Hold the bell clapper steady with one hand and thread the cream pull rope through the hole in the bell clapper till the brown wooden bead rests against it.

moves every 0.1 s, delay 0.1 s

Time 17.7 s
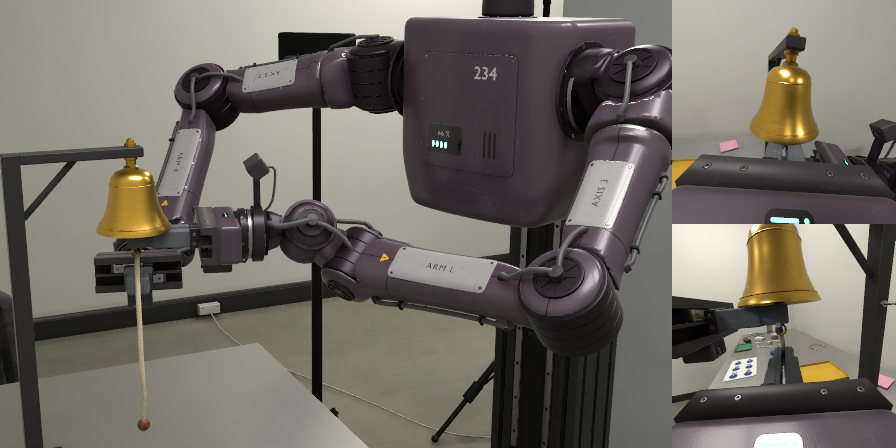C513 R442580510522489403402500478004e447535631 L439566515402498478478500598005e565573480

hold
hold
hold
hold
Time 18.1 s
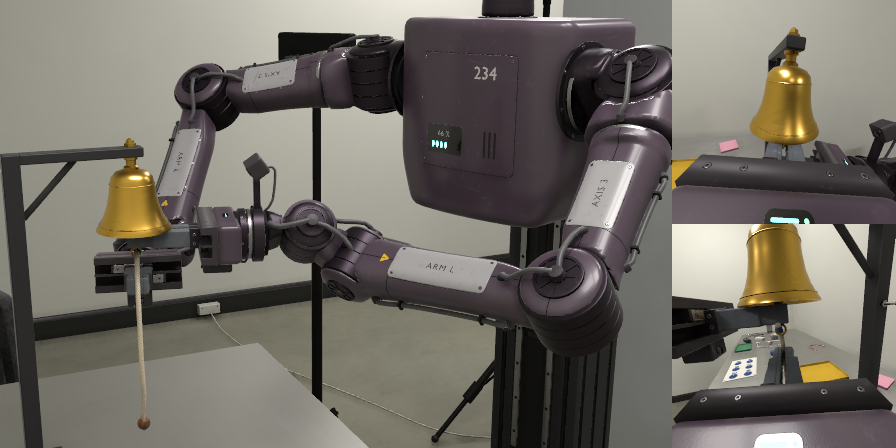C513 R442580510522489403402500478004e447535631 L439566515402498478478500598005e565573480

hold
hold
hold
hold
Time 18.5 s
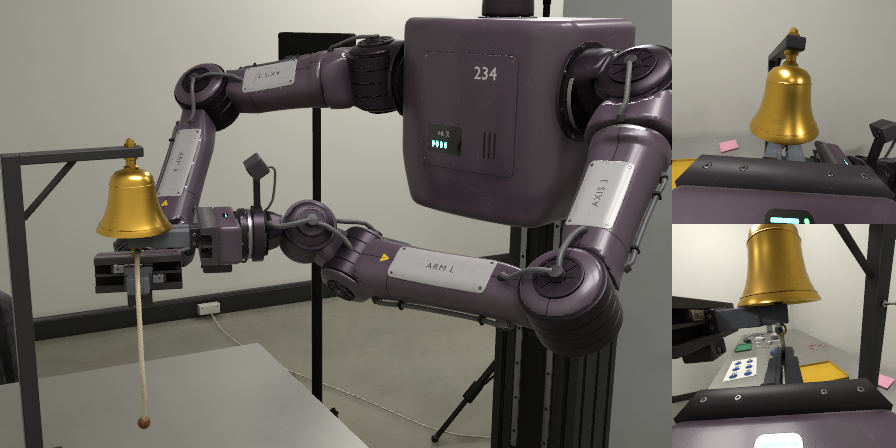C513 R442580510522489403402500478004e447535631 L439566515402498478478500598005e565573480

hold
hold
R501499500500500500522
hold
